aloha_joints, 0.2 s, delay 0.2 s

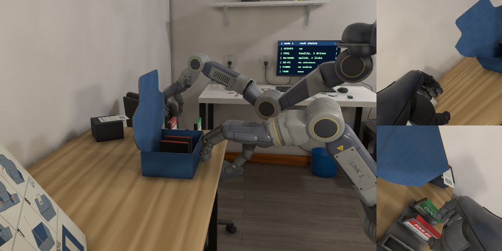R joints 22 63 -10 51 6 -74 -19, 698 -407 903, 1 -26 -97, 100 0 1, 38, tips 15 20 125, 21 73 126, 3 73 126, -13 74 122, -27 76 109. L joints 40 6 -24 136 26 -75 -15, 454 211 952, 53 -9 -85, -83 15 -53, 38, tips 15 -20 125, 21 -73 125, 4 -73 125, -12 -74 122, -27 -76 109. Torso joints 501. Base. Camera 391 929 1238, 17 -95 -27, -98 -17 -1
[0.690, 0.097, -0.412, 2.379, 0.453, -1.304, -0.258, 0.39, 0.015, -0.020, 0.125, 0.021, -0.073, 0.125, 0.004, -0.073, 0.125, -0.012, -0.074, 0.122, -0.027, -0.076, 0.109, 0.380, 1.107, -0.176, 0.890, 0.107, -1.290, -0.328, 0.40, 0.015, 0.020, 0.125, 0.021, 0.073, 0.126, 0.003, 0.073, 0.126, -0.013, 0.074, 0.122, -0.027, 0.076, 0.109, 0.501, 0.000, 0.000, 0.000]

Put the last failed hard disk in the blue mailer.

[0.690, 0.097, -0.412, 2.379, 0.453, -1.304, -0.258, 0.40, 0.015, -0.020, 0.125, 0.021, -0.073, 0.125, 0.004, -0.073, 0.125, -0.012, -0.074, 0.122, -0.028, -0.076, 0.109, 0.380, 1.043, -0.178, 0.875, 0.100, -1.211, -0.327, 0.21, 0.015, 0.029, 0.125, 0.021, 0.060, 0.126, 0.004, 0.063, 0.126, -0.013, 0.065, 0.122, -0.027, 0.069, 0.109, 0.501, 0.000, 0.000, 0.000]
